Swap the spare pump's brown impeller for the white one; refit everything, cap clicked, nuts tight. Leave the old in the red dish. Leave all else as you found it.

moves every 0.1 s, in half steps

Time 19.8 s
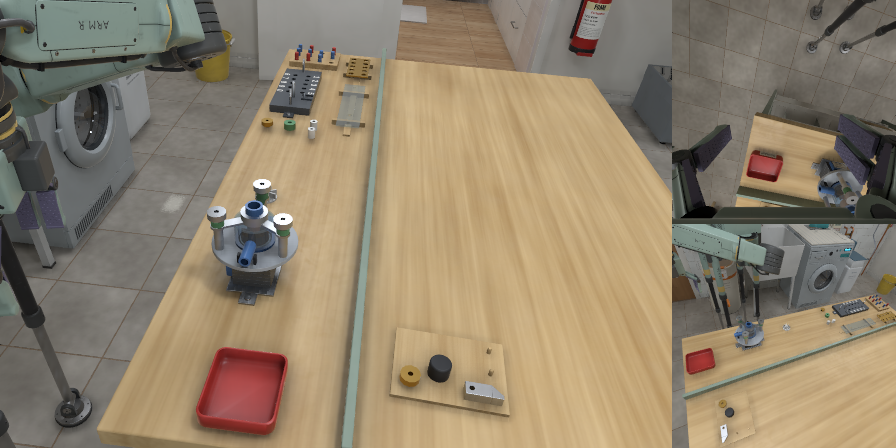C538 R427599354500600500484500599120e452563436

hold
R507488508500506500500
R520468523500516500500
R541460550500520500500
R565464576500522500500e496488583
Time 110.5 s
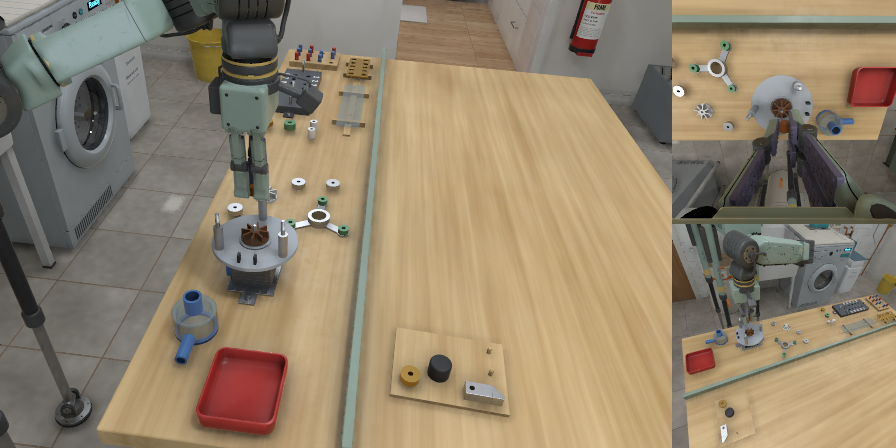C538 R479599400500600499489499401011e445564480

R547474430
R560508407
R564534399
R558564407
R549590423
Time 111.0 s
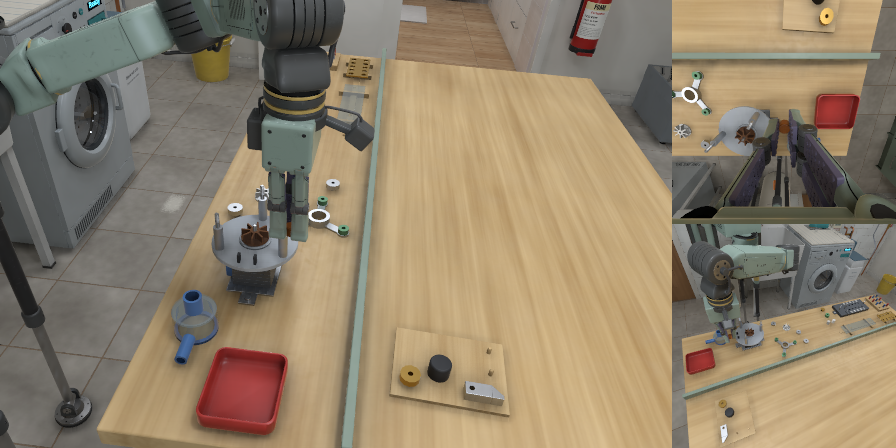C538 R493602377499600500489500401011e453565454

R537612446
R526624462
R514614479
R507600489499500498500
R503572497
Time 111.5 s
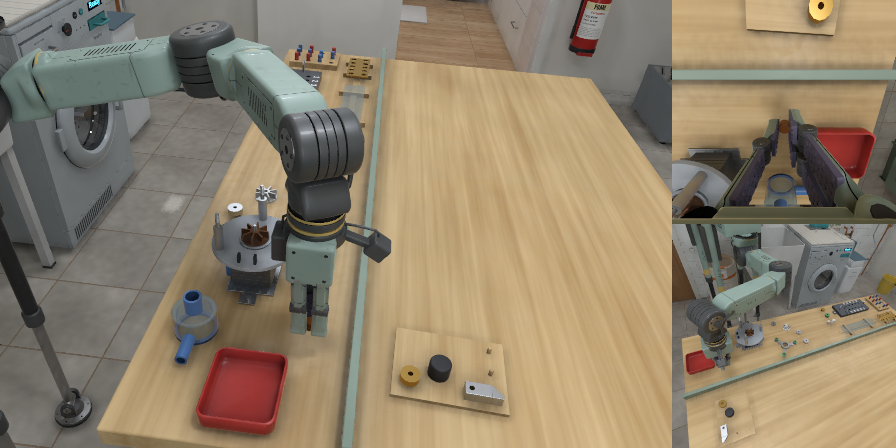C538 R500631368500600500489500401011e457579447

R500546500
R500522500
R500510500500500500513
hold
R500502500
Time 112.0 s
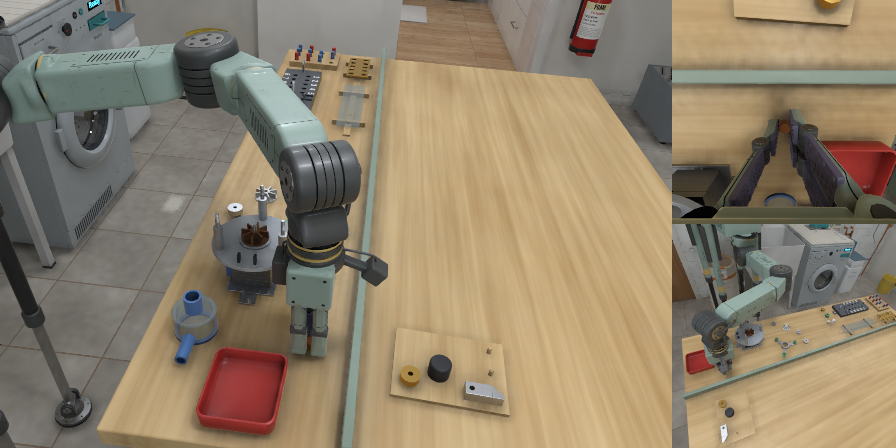C538 R500638368500600500489500401015e458582448

hold
hold
hold
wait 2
R500472500500502500500
R498442501500504500522
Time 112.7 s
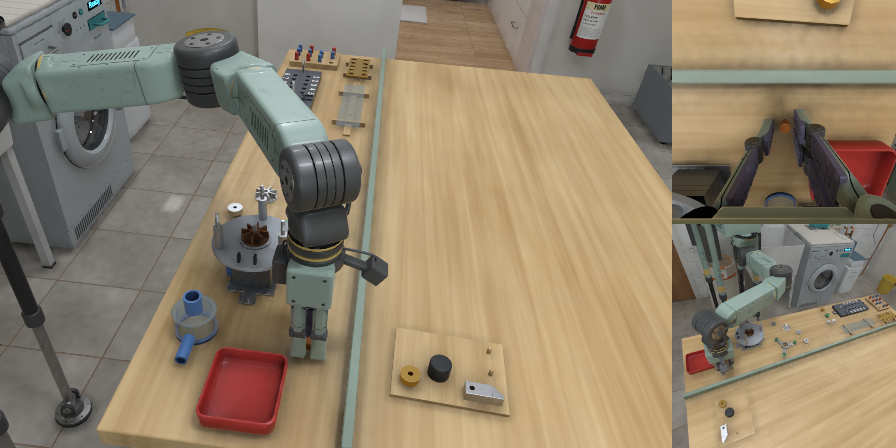C538 R500636368500600500489500401025e457581447

R496408506500510500500e492462496
R493386511500516500500e489452497
R488378521500518500500e485444505
R480378534502518499500e481442519
R467394553502518499500
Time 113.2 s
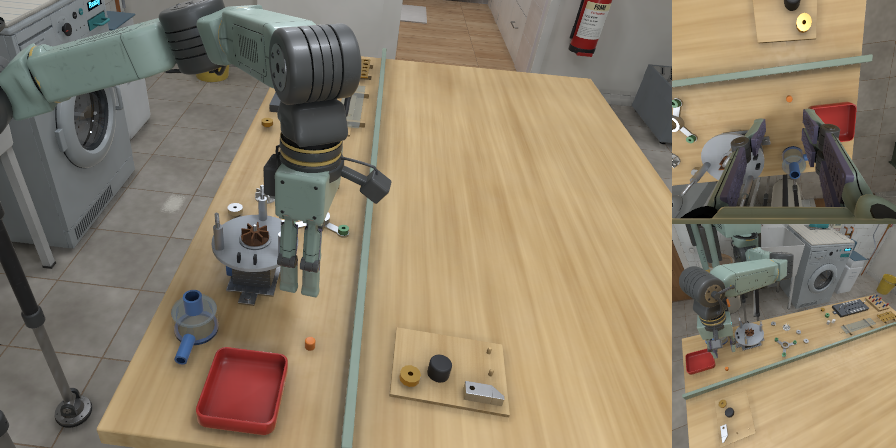C538 R497606372500600500475500403047e454568449

R454410572500518500500
R443438590501518502500
R439466598501518502500
R445502589501516502500
R453536574501514502500
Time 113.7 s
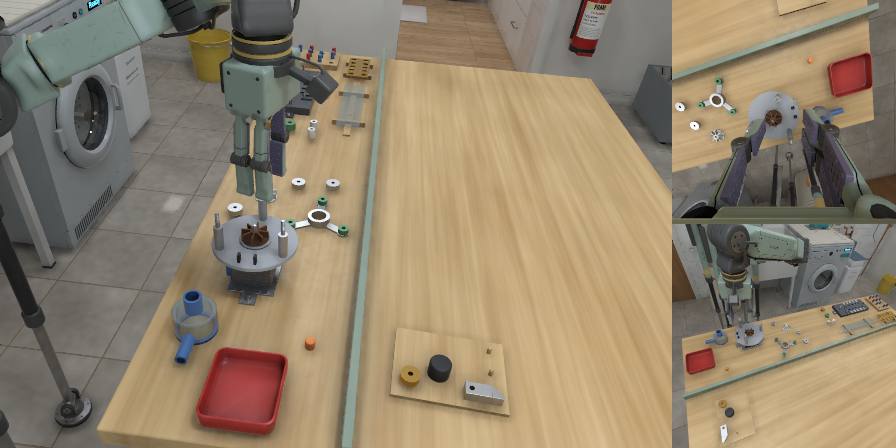C538 R482592395501600499460500409047e447562473

R471570545501512504500
R485592524501510504500e492528540
R496594508501506502500e495520525
R499586503
R500562500
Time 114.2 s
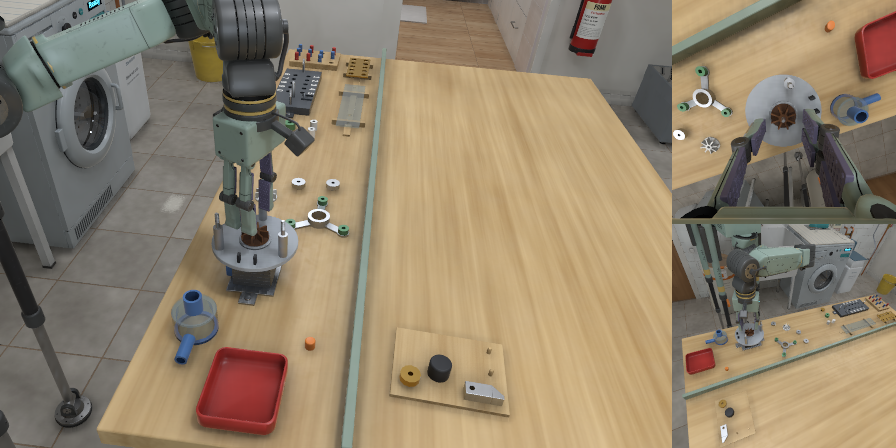C538 R478614401500600500453500412047e445569484

R498542501500500500460
R500520500500500500460
R500506500500500500460
R500500500500500500461
hold
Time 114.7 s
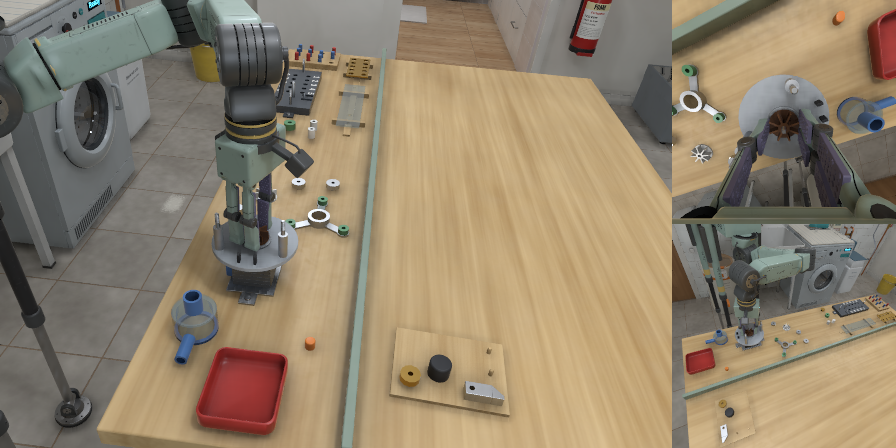C538 R478620402500600500453500412036e445572485

hold
hold
hold
hold
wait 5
R499484498
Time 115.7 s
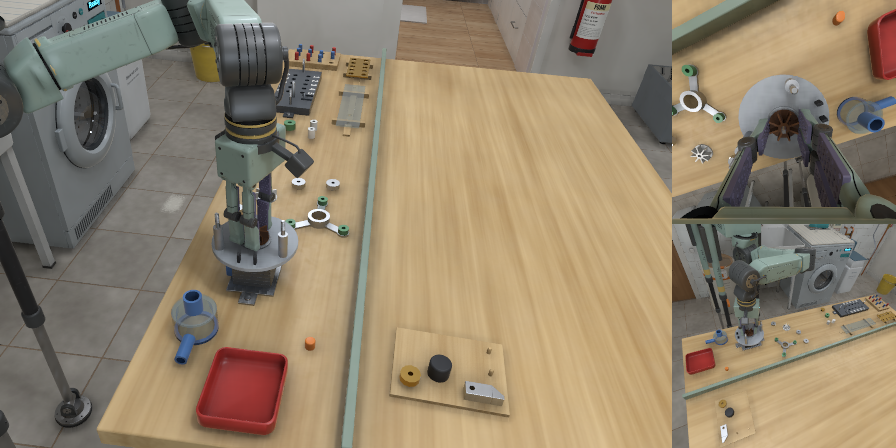C538 R478620402500600500453500412036e445572485

R499468498
R499450498
R498438501
R500412500
R501410496
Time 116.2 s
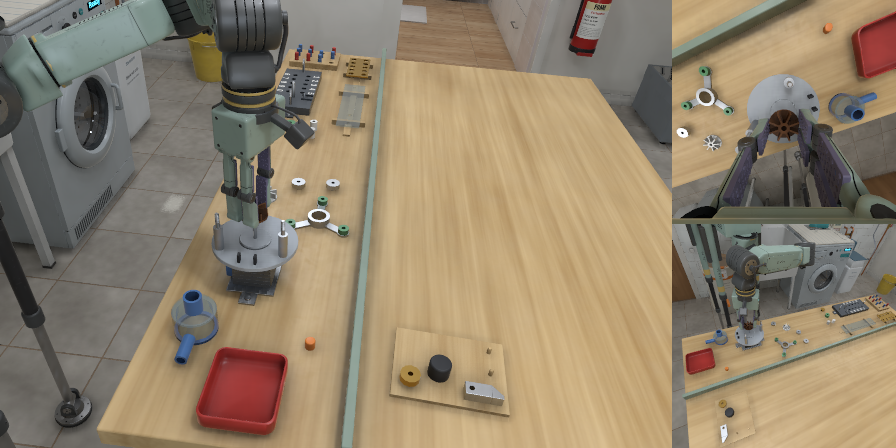C538 R478606401500600500453500412036e444565483

R501446472501498502500
R502482442501496502500
R506500408502494499500
R507506380499492498500
R506516370499492498500
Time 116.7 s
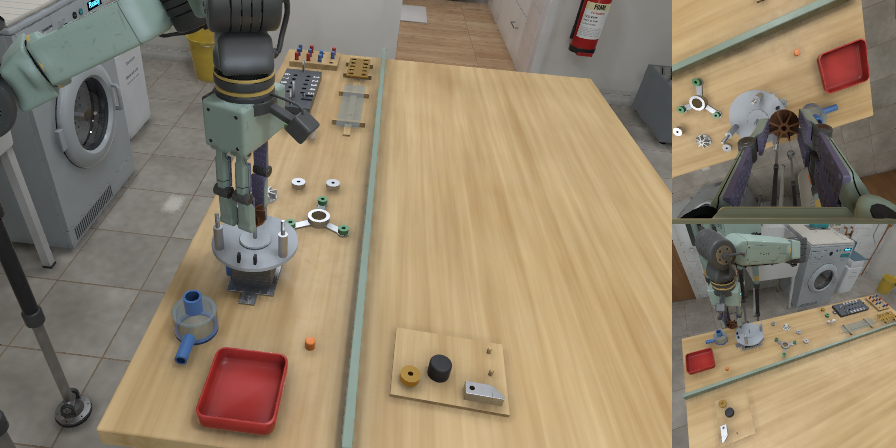C538 R479599382499600500457500410036e449560464

R507526372499492498500e525514383
R505544374499492498500
R506562382499492498500
R505576412497494499500
R504578446497494499500
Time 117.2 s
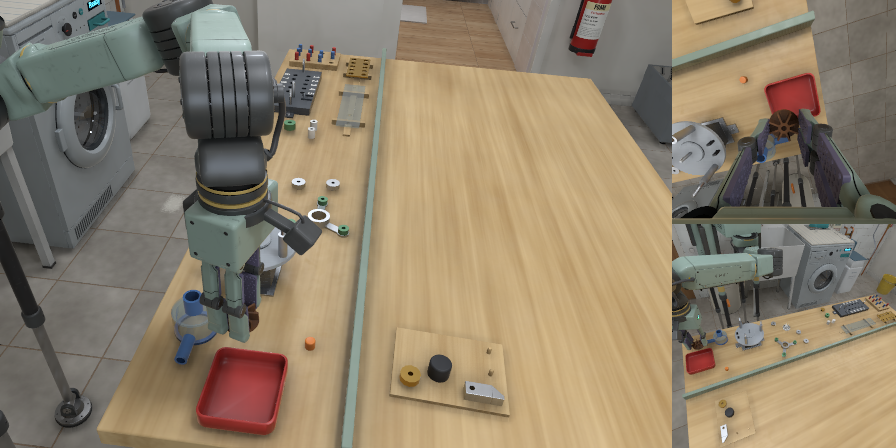C538 R480612351500600501463500407036e453566436

R503564476
R501546491
R499520498
hold
hold
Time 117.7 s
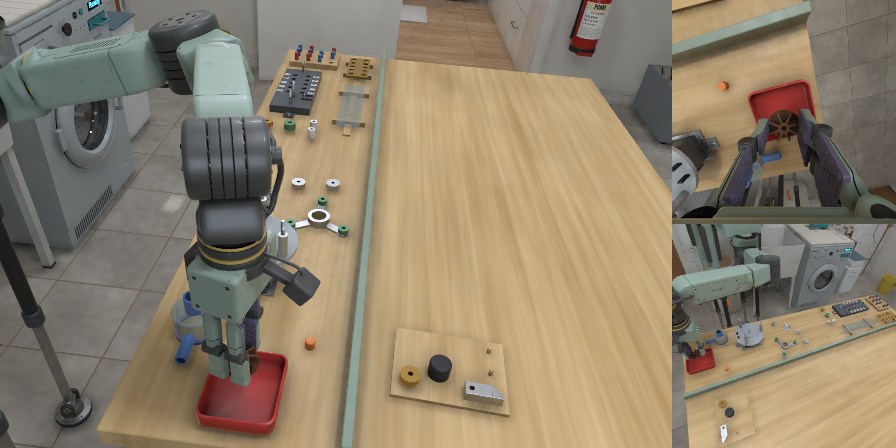C538 R480622348500600500464500407036e454571434

R500502500
hold
hold
hold
R502520499
R502540499
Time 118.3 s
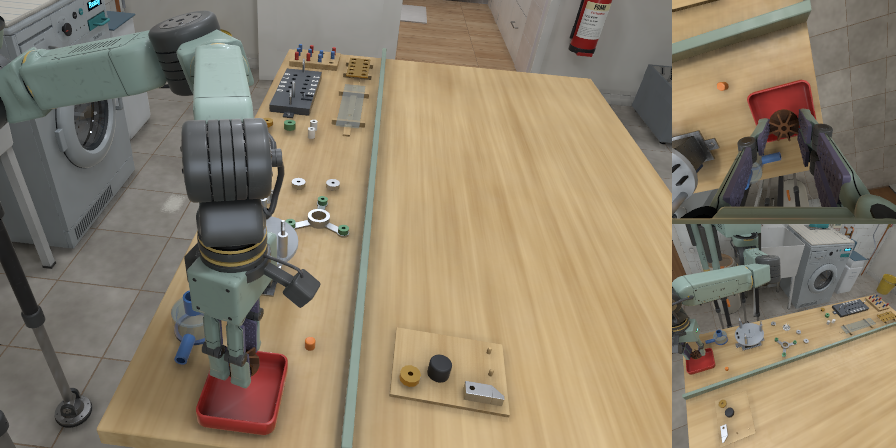C538 R481624348500600500464500407036e455571434

R502550499
R502548499
R502538499
R500528500
R500516500
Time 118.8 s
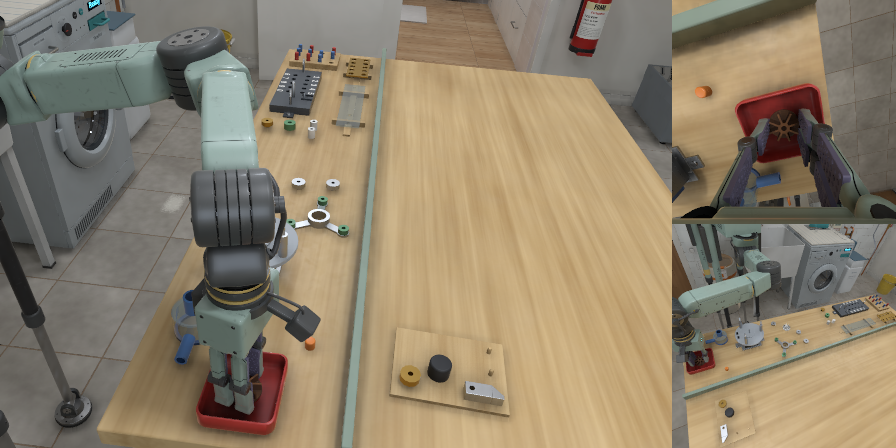C538 R481635347500600500464500407036e456577434

R500508500500498500510
R500504500500498500508
R500502500500500500500
hold
hold
hold
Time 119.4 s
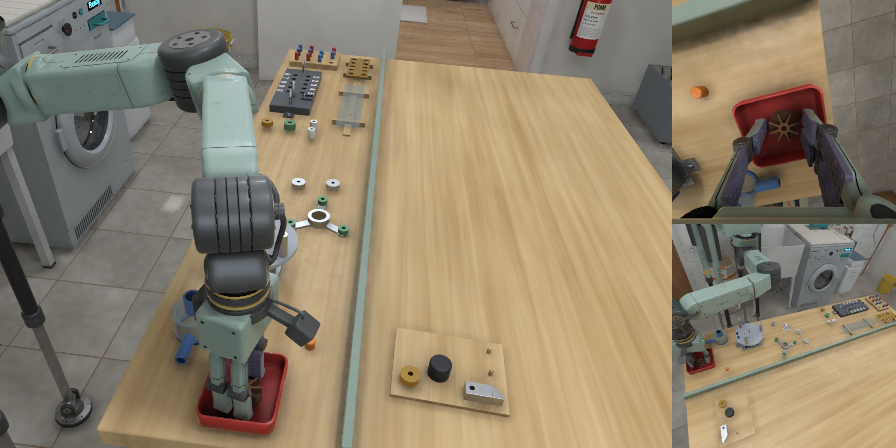C538 R481636347500600500465500406044e456577435

R500474500
R499444503500502500506
R500412513500506500500
R499394528500510500500
R498396551500510500500
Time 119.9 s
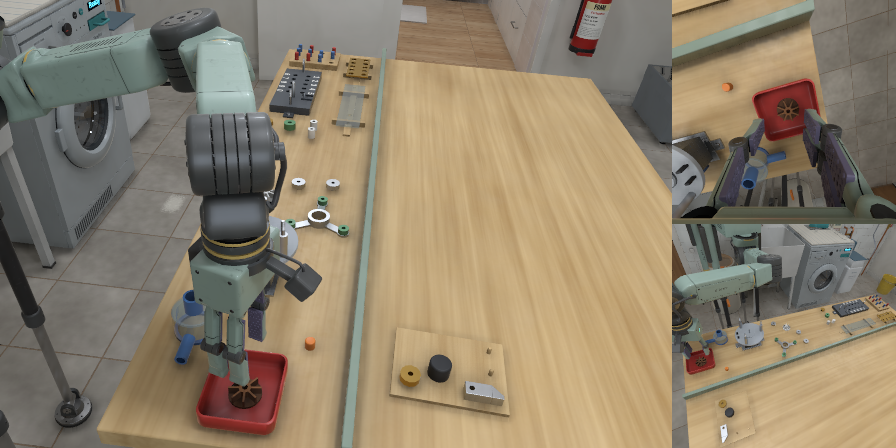C538 R481619350500600500461500408050e454569436

R497408575500510500500
R497426595501512502500
R495444609501512502500
R496462617503512501500
R494472624503512501500e478498606
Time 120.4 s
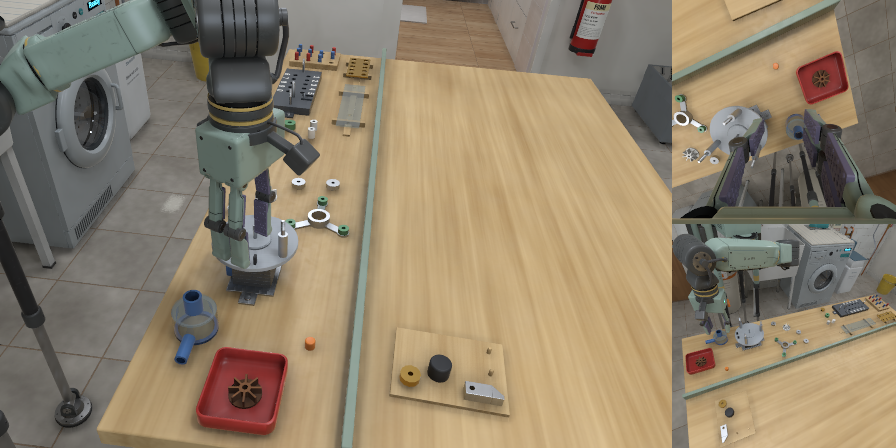C538 R480600376501600500451500413050e450560459

R494484624501512502500e474508607
R495492626501510502500e468512607
R495500628501510502500e462516603
R497506625503512501500e456520598
R495512628503512501500
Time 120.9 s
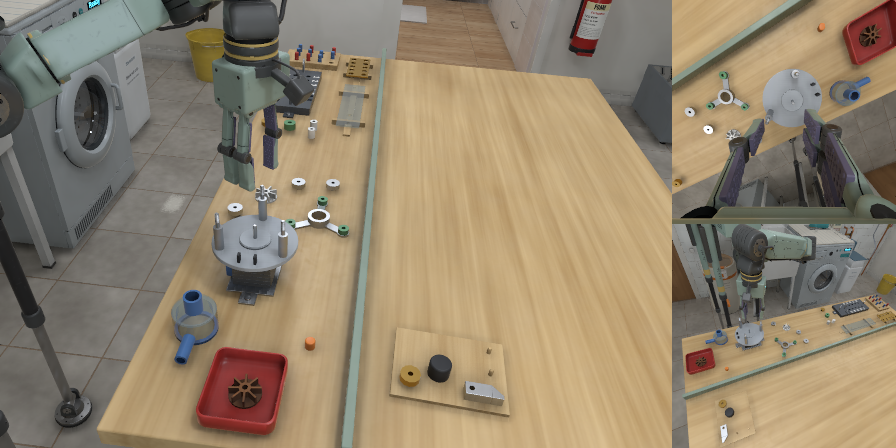C538 R478598410500600500442500418050e440563488

R495520626501512502500e435508593
R495532619500512500500e431508586
R496546617502510499500e432522581
R497564602501510502500e436518567
R496582592501512502500e439526560
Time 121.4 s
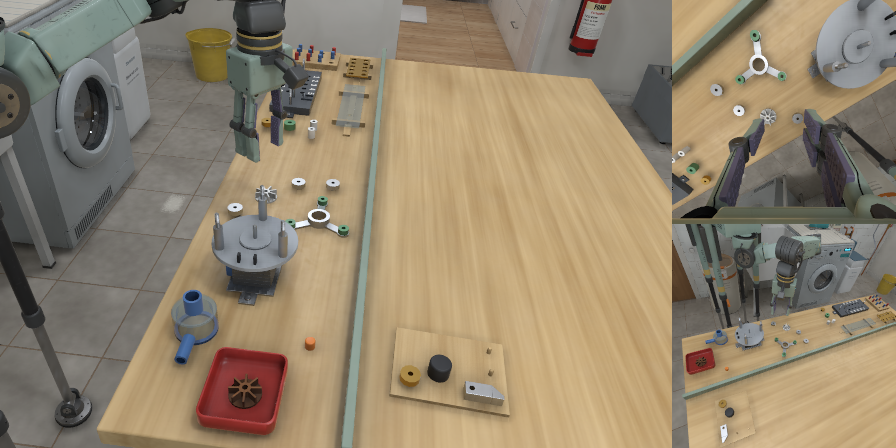C538 R477608442500600500434500425050e422568511

R496588566500510500500
R498588539500508500500
R500574519502508499500
R500550506
R499524503500502500500
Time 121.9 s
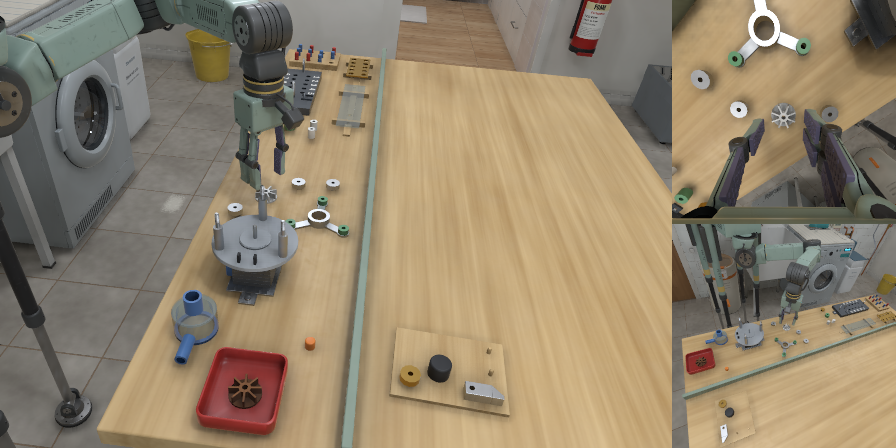C538 R477629452500600500428500431050e416578519

hold
hold
hold
hold
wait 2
R500518500
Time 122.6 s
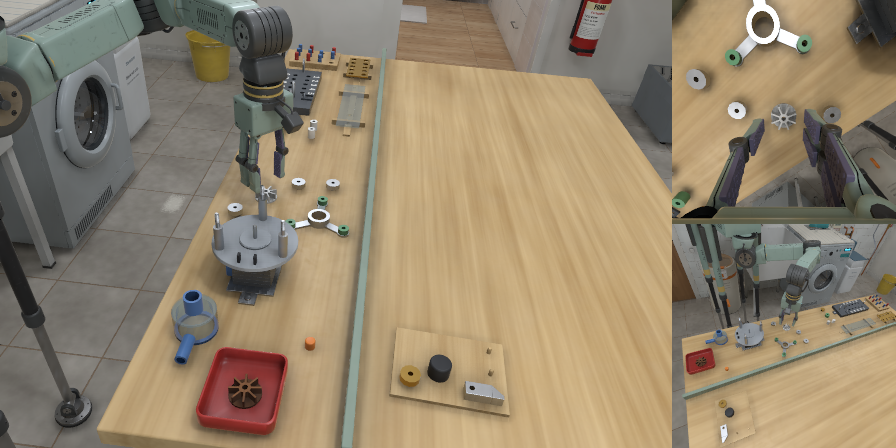C538 R476630452500600500428500431050e416579519

R500536500
R500538500
R500526500500500500460
R500514500500500500460
R500504500500500500460
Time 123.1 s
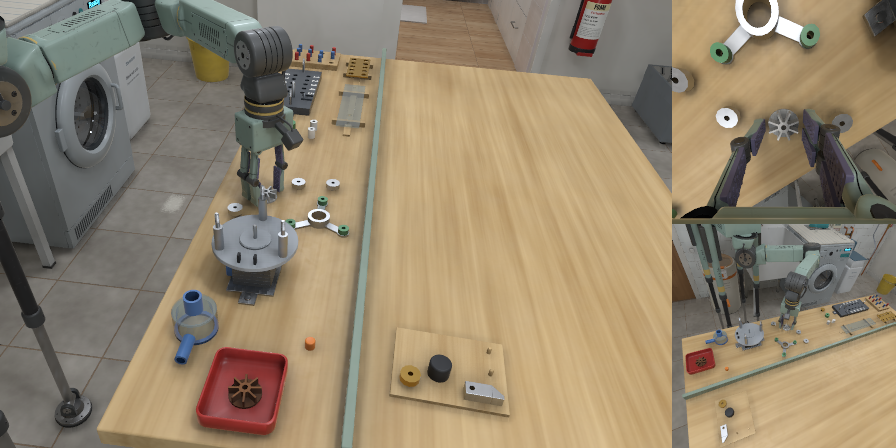C538 R477637452500600500428500431044e416582519

R500500500500500500460
R500500500500500500463
hold
hold
R499470498
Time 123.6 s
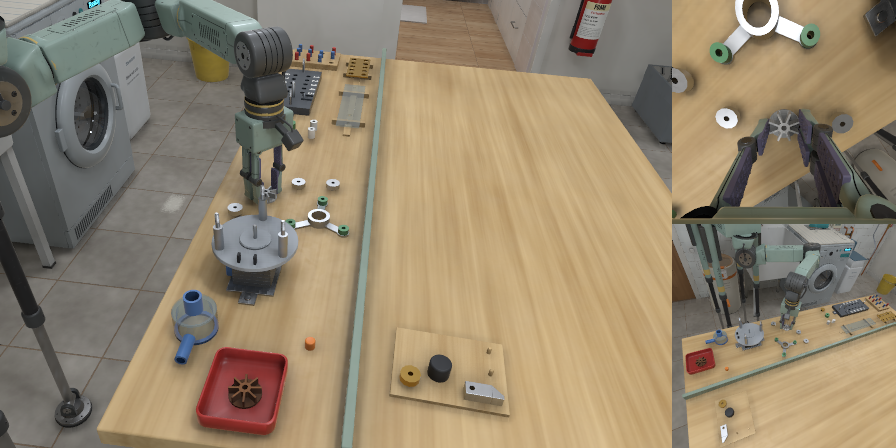C538 R476637452500600500428500431036e416582519

R501438496
R501406483
R502392466
R502392441
R503402417
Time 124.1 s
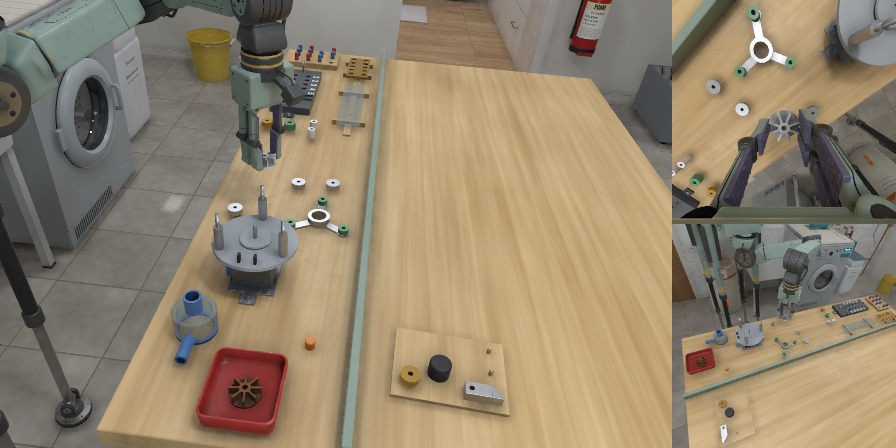C538 R477613445500600500428500431036e420569513

R503426398
R503446381
R503466375
R504482377
R504496389
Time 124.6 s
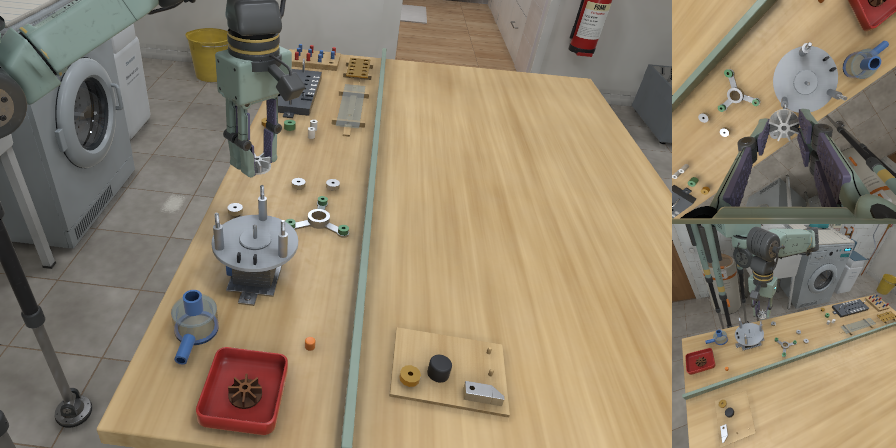C538 R478599414499600500428500431036e435558491

R502510417
R503536451e526518470
R502558480
R501560497
R501546502
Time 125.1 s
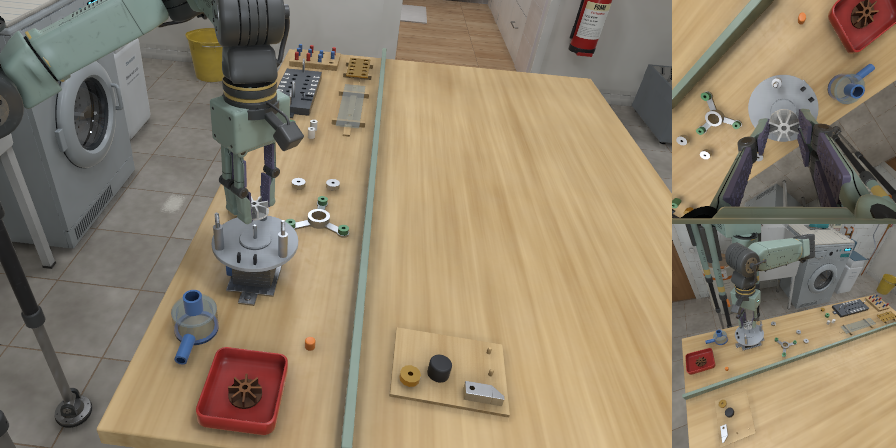C538 R478609401500600500428500431036e442561483

R498526501
hold
R501500502
hold
hold
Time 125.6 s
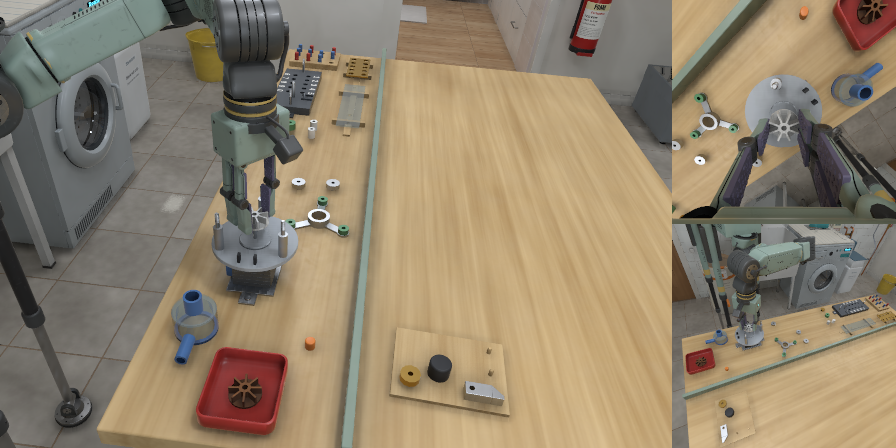C538 R478613402500600500428500431036e442563484

hold
R500504500
R500506500
R500510500
R500514500
R500518500
